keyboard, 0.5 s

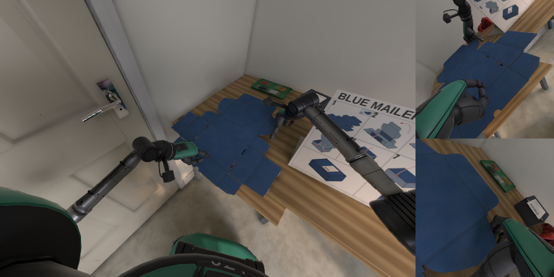R 308 474 449, -5 99 -9, 38 11 92, 96, tips 35 -31 114, 23 80 105, 4 84 111, -13 79 106, -32 68 91. L -69 490 287, 10 99 7, -83 12 -54, 0, tips 33 -78 94, 29 -110 122, 6 -40 64, -10 -37 58, -22 -37 55. Base. Head 12 42. Camera 1288, -2 76 65, 100 3 0

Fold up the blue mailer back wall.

R> x1 thumb 1 0 0 L> d47 r1 w47 i3 l5
